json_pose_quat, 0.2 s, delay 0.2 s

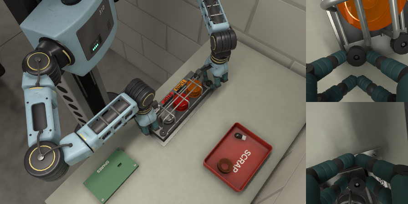R 366 -184 47, 0 0 -100, -82 57 0, 0, tips 19 -10 128, 19 5 127, -19 18 131, -19 -18 131. L 528 91 47, -1 0 -100, -82 58 1, 20, tips 19 18 131, 19 -19 131, -19 -6 128, -19 7 128. Base. Camera 596 -530 927, -24 44 -87, 91 40 -5
{"right": {"position": [0.366, -0.184, 0.047], "rotation": [0.001, -0.465, 0.886, -0.001], "gripper": 0.000, "thumb": [0.019, -0.010, 0.128], "index": [0.019, 0.005, 0.127], "middle": [-0.019, 0.018, 0.131], "ring": [-0.019, -0.018, 0.131]}, "left": {"position": [0.528, 0.091, 0.047], "rotation": [0.002, 0.460, -0.888, -0.003], "gripper": 0.020, "thumb": [0.019, 0.018, 0.131], "index": [0.019, -0.019, 0.131], "middle": [-0.019, -0.006, 0.128], "ring": [-0.019, 0.007, 0.128]}, "base": [0.000, 0.000, 0.000]}

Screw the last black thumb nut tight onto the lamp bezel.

{"right": {"position": [0.358, -0.170, 0.047], "rotation": [0.000, -0.037, 0.999, -0.001], "gripper": 0.002, "thumb": [0.019, -0.013, 0.129], "index": [0.019, 0.009, 0.128], "middle": [-0.019, 0.009, 0.128], "ring": [-0.019, -0.009, 0.128]}, "left": {"position": [0.536, 0.077, 0.048], "rotation": [0.005, 0.037, -0.999, -0.001], "gripper": 0.006, "thumb": [0.019, 0.015, 0.130], "index": [0.019, -0.015, 0.130], "middle": [-0.019, -0.004, 0.127], "ring": [-0.019, 0.005, 0.127]}}
